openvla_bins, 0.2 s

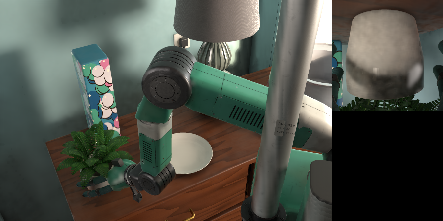R -198 193 1090, -70 10 71, -58 51 -64, 126, tips 18 -73 146, 18 72 147, -18 72 147, -18 -72 147. Camera 854, -4 -80 -60

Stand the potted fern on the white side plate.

125 127 129 128 128 128 255 128 128 128 128 128 128 128 128 128 128 129 128
